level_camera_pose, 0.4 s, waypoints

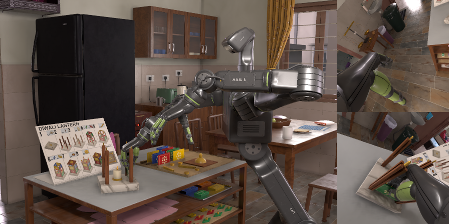R -176 476 1754, -6 100 1, -96 -5 -26, 1, tips 15 39 125, 24 55 126, 6 55 125, -10 42 60, -22 41 54. L 15 249 1232, 0 100 0, 100 1 -4, 96, tips 15 12 123, 21 -106 124, 4 -106 125, -13 -107 122, -28 -104 102. Base. Camera 574, 0 12 99, 100 -1 0
R456619688494600501404495474001t500500500i500500500m500500500r500500500l500500500 L504562558500600500600501496096t500500500i500500500m500500500r500500500l500500500 B500500500

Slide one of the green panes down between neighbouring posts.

R456611688494600501404495474017t500491499i500508500m500508500r500500503l500500501 L504562558499600500600501496096
